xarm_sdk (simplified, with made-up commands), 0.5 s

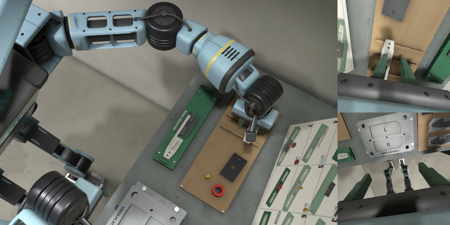R 430 -47 258, 0 0 -100, 0 -100 0, 110. L 638 398 50, -1 0 -100, -100 2 1, 30. Base. Camera 653 -46 1044, -22 34 -91, 87 48 -3
right.set_servo_cartesian([429.8, -47.3, 257.7, 180.0, 0.0, -0.1])
right.set_gripper_position(850)
left.set_servo_cartesian([638.1, 397.9, 50.0, 179.4, 0.1, -90.9])
left.set_gripper_position(230)
base.move(0.0, 0.0, 0.0)

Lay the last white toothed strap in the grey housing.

right.set_servo_cartesian([429.6, -47.2, 257.7, 180.0, 0.0, -0.1])
left.set_servo_cartesian([655.5, 412.0, 42.8, 179.8, 0.3, -90.9])
